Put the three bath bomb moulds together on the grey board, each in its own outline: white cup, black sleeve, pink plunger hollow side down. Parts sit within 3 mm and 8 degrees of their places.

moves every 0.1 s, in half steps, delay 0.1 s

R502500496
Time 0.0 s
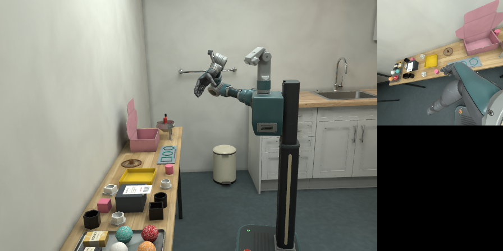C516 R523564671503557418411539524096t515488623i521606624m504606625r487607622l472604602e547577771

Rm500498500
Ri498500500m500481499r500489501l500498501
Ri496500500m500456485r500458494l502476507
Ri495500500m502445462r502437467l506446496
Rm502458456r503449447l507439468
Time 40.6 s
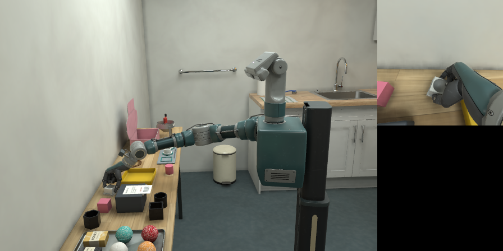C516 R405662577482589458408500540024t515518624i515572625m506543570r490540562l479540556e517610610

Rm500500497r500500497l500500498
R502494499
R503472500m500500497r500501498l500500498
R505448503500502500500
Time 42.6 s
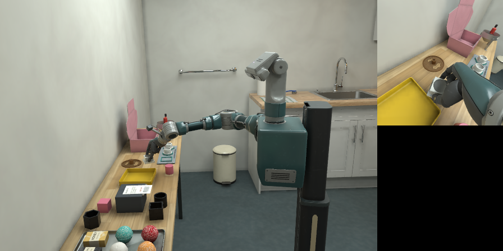C516 R445649642456589487472500596025t514519624i515572625m506545562r490542556l478542551e557600643

R559508591500532500500
R559508591500530500500
R555512582500526500500
R546518568502520499500e526496507
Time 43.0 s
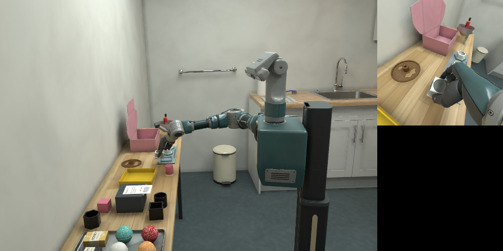C516 R456651660454589496492500600025t514519624i515572625m506545562r490542556l478542551e563600646

R530524545
R516524523500504500500
R508516506
hold
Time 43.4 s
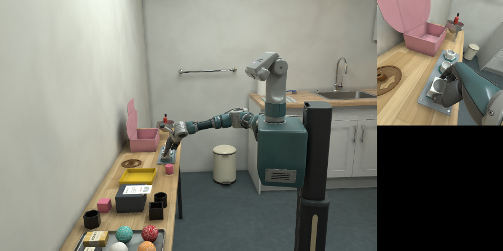C516 R462656671455589500502500600025t514519624i515572625m506545562r490542556l478542551e567600647

hold
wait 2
R502500499502500499500
R503502500
R503504500502500499500
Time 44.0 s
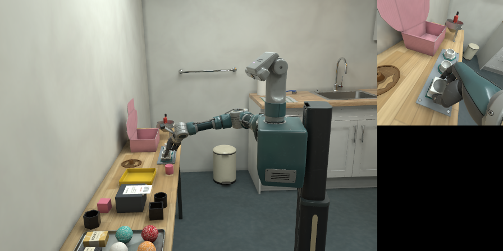C516 R463656671455589501502500600025t514519624i515572625m506545562r490542556l478542551e567600646

R504504502502500499500
R503504500
R502504499
R500506497
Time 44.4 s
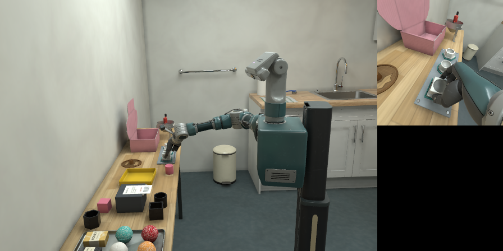C516 R463658672456590501502499600025t514519624i515572625m506545562r490542556l478542551e567601646

R500506497
R502506499
R502506499
R503506497
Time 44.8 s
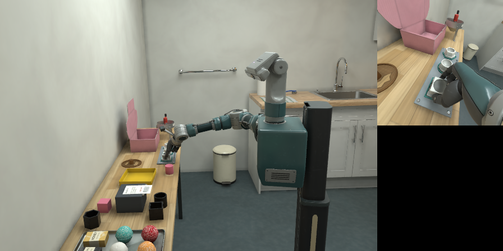C516 R463659672456590502502499600025t514519624i515572625m506545562r490542556l478542551e567601646

R502504496
R502504496
R500506497
hold
R502498499
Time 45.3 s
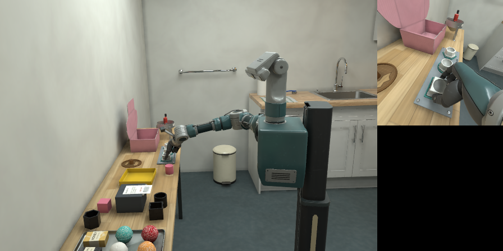C516 R463660672455589502502499600025t514519624i515572625m506545562r490542556l478542551e567602646

hold
hold
R502498496
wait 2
R502500496t500510498i501490498
R502502496t500502500i500498500
Rt500499500i500501500
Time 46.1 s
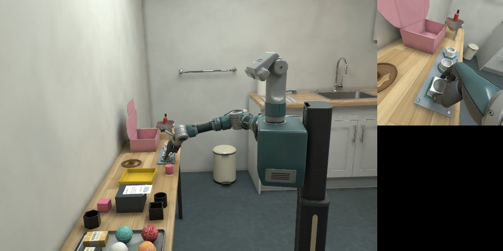C516 R463660672456590502502499600025t514519624i515572625m506545562r490542556l478542551e567602646

Rt500498500i500501500
R502500499t500498500i500501500
R502494499t500497500i500502500
R505476496t500492500i500508500m500499503r500499502l500499502
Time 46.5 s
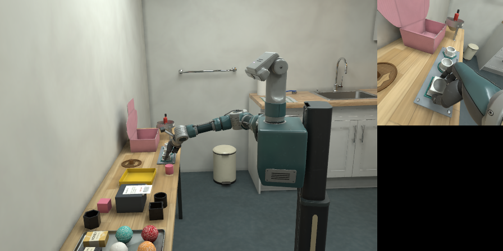C516 R463661672456590501502499600028t515517624i515575625m506545562r490542556l478542551e567602646

R507456486t500487500i500514500m500498507r500499504l501497503
R512448459501498502500t500485500i500517500m500499508l500498505
R514450429501496504500t500488500i500513500m500499507r500499506
R513462406499492506500m500500505l500500502
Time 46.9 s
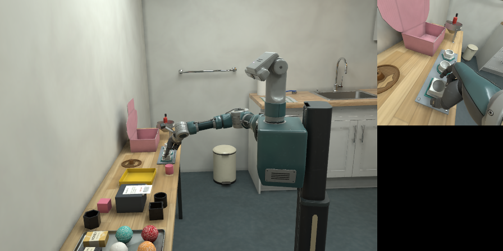C516 R464654669455590501501499600046t515505624i514588625m506543569r490541560l479539555e569600647

R513476396499490506500r500500504l501500502
R512488392499488506500m500500502r500500502e500496500
R510492390499488506500i501501500r500500502l500500502
R509494389498486507500l500500502
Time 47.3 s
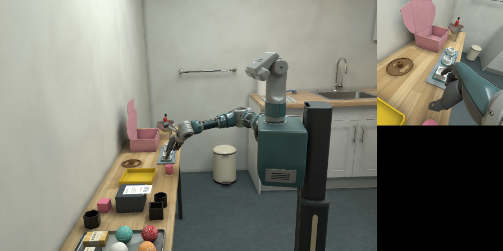C516 R467648648452588499495499600057t515498624i514595625m506543573r490540565l479539558e571599647

R509496389498486507500
R510496390499486508500
R510494390499486508500
R509496389496486508500e471508493
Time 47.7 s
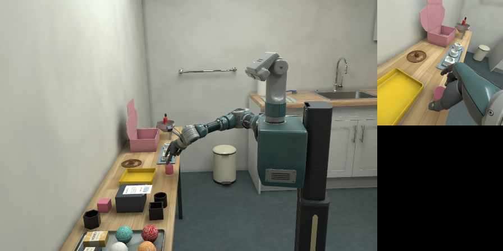C516 R469647622447584493484499599057t515498624i515596625m506543574r490540566l478539559e567602646

R510496390496484508500e464506488
R510494390498484507500
R510496390498486507500
R509496389496486508500
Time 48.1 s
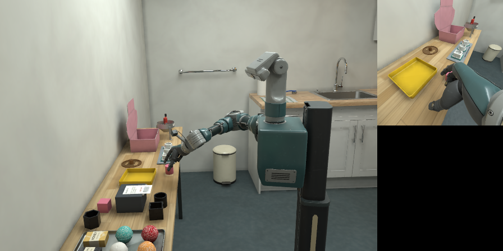C516 R471646599443581485474499596057t515498624i515596625m506543574r490540566l478539560e558604643

R509496389496486508500e441520473
R510496390498486507500
R509496389498488507500
R509498389497488505500
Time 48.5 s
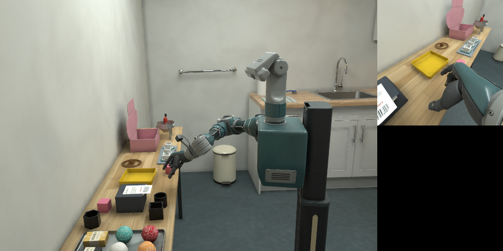C516 R472645579441578479466499594057t515498624i515596625m506543574r490540566l478539560e548608638

R509500391497490505500e429526442
R507502401498492504500e433518444
R504504414498492504500
R500512440
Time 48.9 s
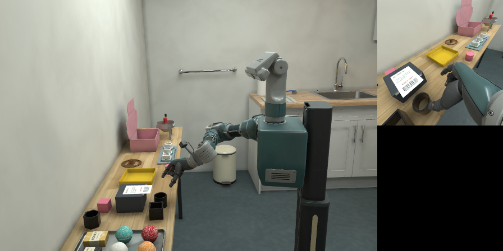C516 R474645557440575473459500591057t515498624i515596625m506543574r490540566l478539560e532614626

R498516466
R499512486
hold
hold
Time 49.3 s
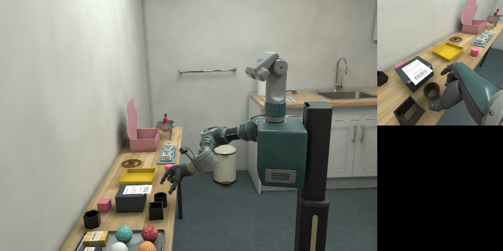C516 R473647549439574471457500590057t515498624i515596625m506543574r490540566l478539560e527618620

hold
R494510492t501505500i500495500
R485522489
R480532485t500505500i499495500
R477532485t500505500i500495500e493510488
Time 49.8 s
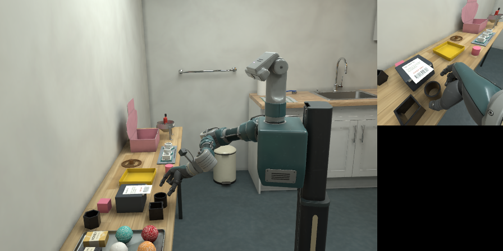C516 R472650548440574471457500590051t515501624i515592625m506543574r490540566l478539560e527619619

R480530485t500505500i500495500e491506486
R483524488t500505500i500495500
R488518492t500505500i500495500
R492512494t500504500i500495500
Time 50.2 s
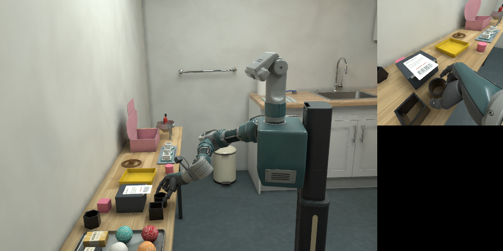C516 R467656545439574471457500590043t515507624i515586625m506543574r490540566l478539560e525621616

Rt500504500i500495500
Rt500504500i500495500
R500502497t500504500i500495500
Rt500504500i500495500
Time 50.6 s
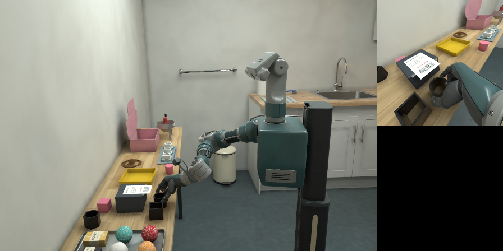C516 R466657545440574471457500590035t515512624i515580625m506543573r490540566l478539560e525622615

Rt500502500i500497500
Rt501509499i501491499m500500499r500500498l500500498
Rt501516498i502485498m500500497r500500497l501500497
Rt501517498i502483497
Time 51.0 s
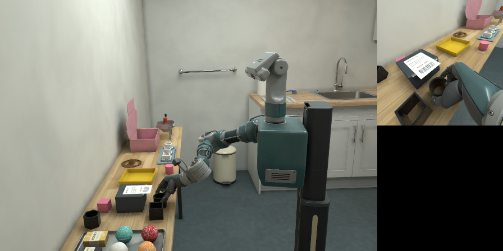C516 R466657544440574471457500590032t515513624i515578625m506543573r490540565l478539559e525622615

Rt500519498i501482497m500500497r500500497l501501497
Rm500500497r500500497
Rt500518497m500500497l500500498
Ri502482497m500500497r500500497l500500498
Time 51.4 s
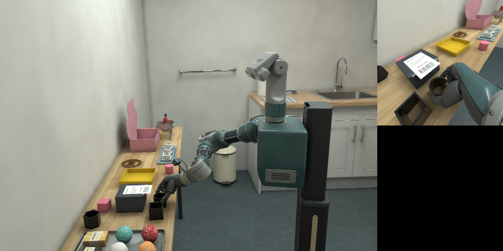C516 R466657545440574471457500590031t515514625i515577625m506543568r490540561l479540555e525622615

R502496499
R501476502m500500497r500501497l500501498
R503454510
R509444536500504500500e514468533
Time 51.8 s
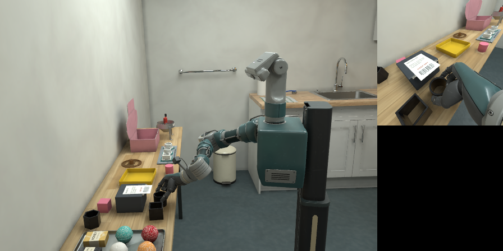C516 R466654545440574471457500590031t515514624i515577625m506543565r490540558l479540553e525621615

R515448568500506500500m500501498r500501498l500501498e536462556
R518460594500508500500e561464574
R521474607500508500500e579468577
R521484610501510502500m500501499r499502499e588468575
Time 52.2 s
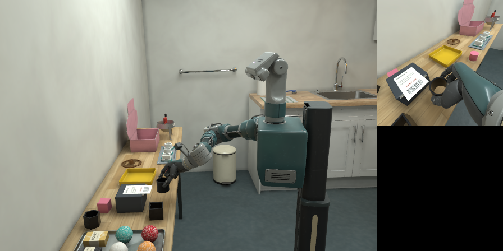C516 R469645561439574474461500592032t515514624i515577625m506544563r490541556l478541551e532614626

R516488611501510502500e593470566
R511488610500512500500e594470557
R506488611500512500500e592466549
R502490612500512500500
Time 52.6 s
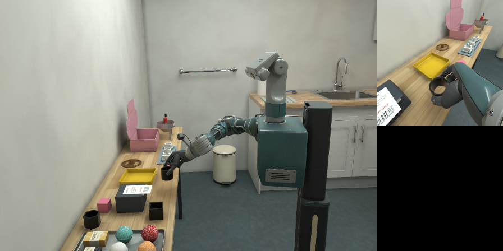C516 R471643585437574479468500595032t514514624i515577625m506545562r490543556l478542551e551608640

R499490612500514500500
R496488612503514500500
R494488612503514500500
R494488612500514500500
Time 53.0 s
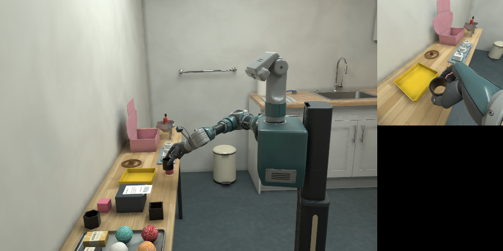C516 R471641609435574485477500597032t514514624i515577625m506545562r490543556l478542551e567602646

R494488612500514500500
R494486612501514502500t502518498e543476508
R492488610501514502500
R492486610500514500500
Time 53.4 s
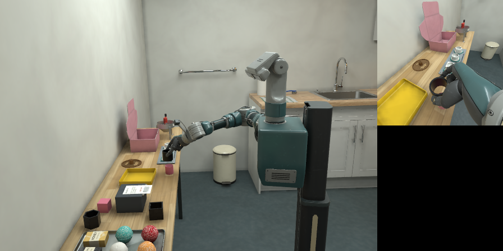C516 R469639633433574491487500599032t515514624i515577625m506545562r490543556l478542551e578598648

R492488610500512500500
R494488612501512502500
R494488612501512502500
R494488612500512500500
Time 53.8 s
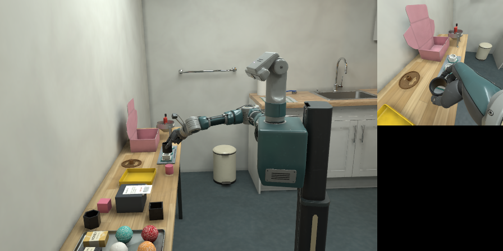C516 R466637661433574498497500600032t515514625i515577625m506545562r490543556l478542551e582596649

R492488610500512500500
R492494610500512500500
R493502607503510500500e473500499
R495518595503508500500
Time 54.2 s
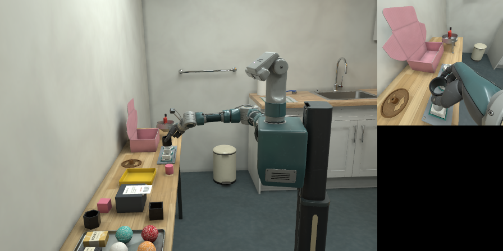C516 R464636685433574503505500600032t515514625i515577625m506545562r490543556l478542551e579596649

R496530573501506502500
R499542540500504500500
R500542513
R502526499
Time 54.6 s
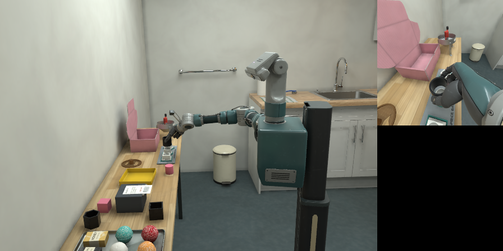C516 R463643695433574505507500600032t515514625i515577625m506545562r490543556l478542551e576598648

hold
hold
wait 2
R502500499
R502504499
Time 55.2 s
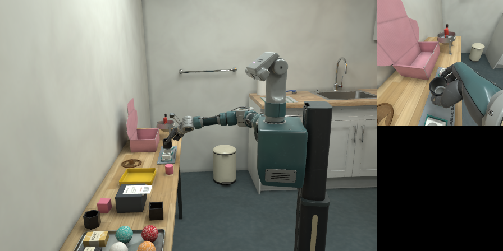C516 R463645695433574505508500600032t515514625i515577625m506545562r490543556l478542551e575599648

R502506499
R500506497
R500508497
R502508496
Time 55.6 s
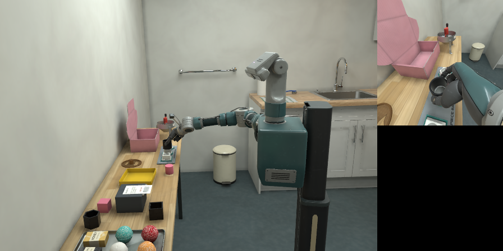C516 R463647696433574505508500600032t515514625i515577625m506545562r490543556l478542551e575599648

R503508497
R502508499
R502508499
R500508497
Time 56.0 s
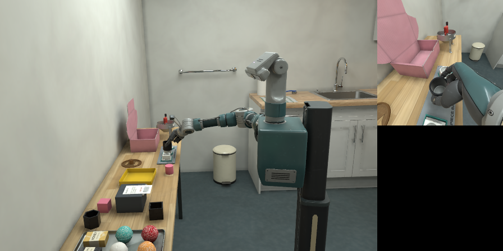C516 R463649696433574505508500600032t515514625i515577625m506545562r490543556l478542551e574600648

R502508496
R502508496
R503508497
R503508497
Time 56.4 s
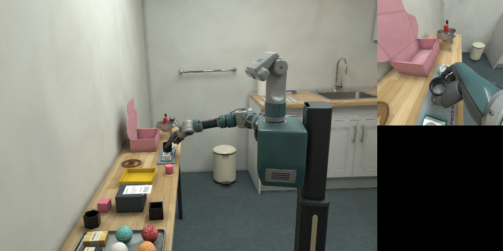C516 R463651696433574505508500600032t515514625i515577625m506545562r490543556l478542551e574601648

R500506497
R500506497
R502504496
R503504497
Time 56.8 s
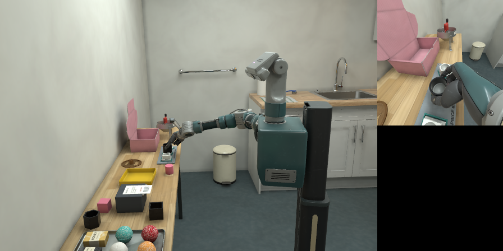C516 R463653696433574505508500600032t515514625i515577625m506545562r490543556l478542551e574601648

R503502497
R503504497
hold
hold
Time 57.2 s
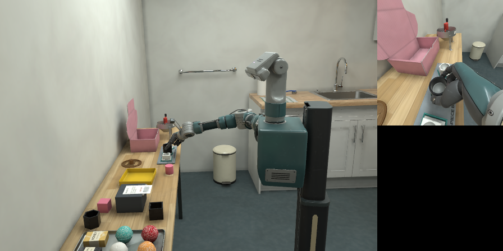C516 R463654696433574505508500600032t516514625i515578625m506545562r490543556l478542551e574601647

R500504497t500513498i501486498
R500506497t500505500i500495500
Rt500499500i500501500
Rt500499500i500501500
Rt500498500i500502500
R503492497t500498500i500502500
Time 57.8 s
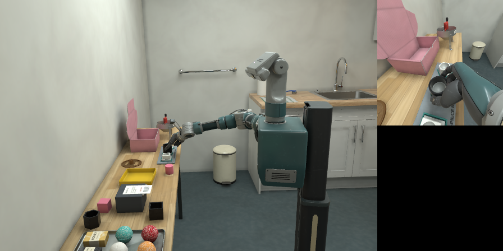C516 R463655696433574505508500600035t517513625i515580626m506545562r490543556l478542551e573602647

R508474494t499495500i500505500m500500502r500499501l500499501
R514454486t499491500i500510500m500499506r500499502
R521448457500498500500r500498506l500499504
R524454426500496497500m500500506r500499504l501499504
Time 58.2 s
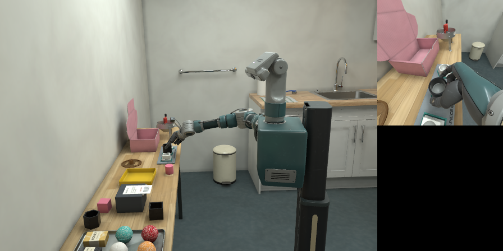C516 R464650695433574505508500600042t516508625i515585626m506545565r490542557l478541551e576600648

R524468403500496497500m500500506l501499506
R523482393500494497500r500498503
R524494387499492496500t499501500m500499504r500498504l501499504e523486502
R522498386499492496500l500500502
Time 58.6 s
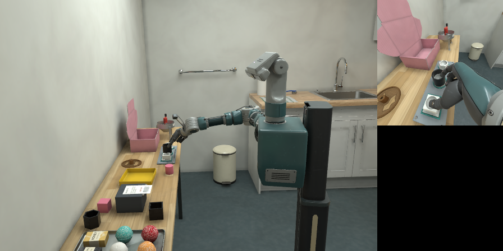C516 R470643677434575503505500600050t516502625i515590626m506544572r490540561l479539557e583597649

R519498385499492496500r500500502
R519502385501492494500r500501501
R521502387501492494500r500501501
R521506387499492496500r500501501
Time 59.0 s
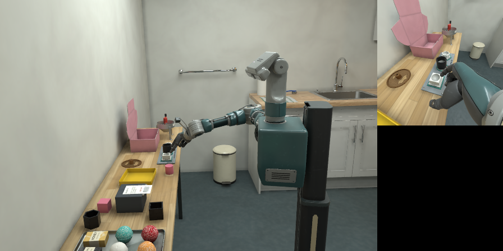C516 R474643654437577500500499600048t515503625i515590626m506543574r490539565l478539559e585596649

R518506397
R513510412500496497500
R504516439
R500518466e484504500
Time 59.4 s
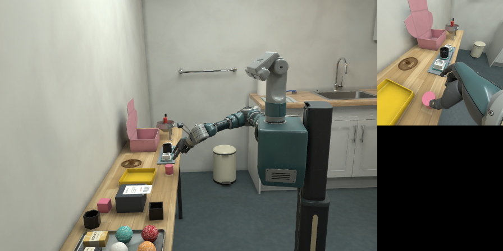C516 R478645633439579498496499600048t515503625i515590626m506543574r490540566l478539559e581599648

R500512484
hold
hold
hold
